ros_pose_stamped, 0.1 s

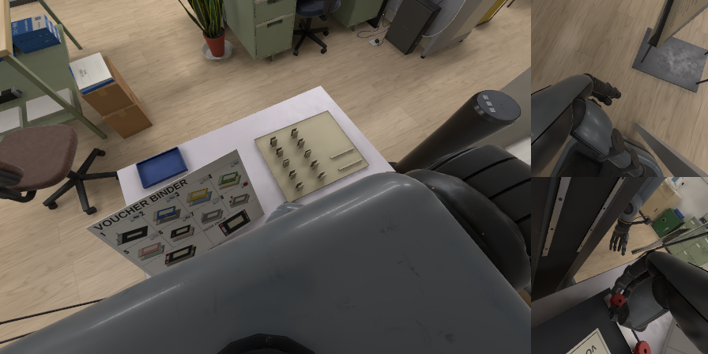R 106 -8 792, 2 2 -100, -53 85 1, 15, tips 17 32 123, 25 63 124, 6 63 123, -14 43 56. L -86 326 582, 69 -11 -72, 56 -54 62, 96, tips 17 13 122, 29 -106 123, 6 -107 125, -18 -107 121. Base. Head -25 66. Camera 104 -25 1502, 37 -17 -91, -42 -91 0
right_pose: {position: {x: 0.1058, y: -0.0085, z: 0.7923}, orientation: {x: -0.277, y: 0.961, z: 0.007, w: 0.012}}
right_gripper: {position: 0.0150}
right_thumb: {thumb_x: 0.0165, thumb_y: 0.0316, thumb_z: 0.1227}
right_index: {index_x: 0.0250, index_y: 0.0633, index_z: 0.1242}
right_middle: {middle_x: 0.0056, middle_y: 0.0629, middle_z: 0.1234}
right_ring: {ring_x: -0.0135, ring_y: 0.0427, ring_z: 0.0564}
left_pose: {position: {x: -0.0864, y: 0.3256, z: 0.5820}, orientation: {x: 0.824, y: 0.423, z: 0.303, w: 0.222}}
left_gripper: {position: 0.0960}
left_thumb: {thumb_x: 0.0169, thumb_y: 0.0127, thumb_z: 0.1219}
left_index: {index_x: 0.0291, index_y: -0.1060, index_z: 0.1235}
left_middle: {middle_x: 0.0056, middle_y: -0.1069, middle_z: 0.1246}
left_ring: {ring_x: -0.0180, ring_y: -0.1070, ring_z: 0.1210}
base: {forward: 0.0000, left: 0.0000, turn_left: 0.000}
head: {pan: -0.437, tilt: 1.151}

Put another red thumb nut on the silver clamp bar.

right_pose: {position: {x: 0.1062, y: -0.0075, z: 0.7902}, orientation: {x: -0.277, y: 0.961, z: 0.007, w: 0.012}}
right_gripper: {position: 0.0001}
right_thumb: {thumb_x: 0.0193, thumb_y: 0.0535, thumb_z: 0.1147}
right_index: {index_x: 0.0240, index_y: 0.0493, index_z: 0.1192}
right_middle: {middle_x: 0.0056, middle_y: 0.0536, middle_z: 0.1195}
right_ring: {ring_x: -0.0133, ring_y: 0.0420, ring_z: 0.0571}
left_thumb: {thumb_x: 0.0168, thumb_y: 0.0126, thumb_z: 0.1220}
left_index: {index_x: 0.0291, index_y: -0.1059, index_z: 0.1235}
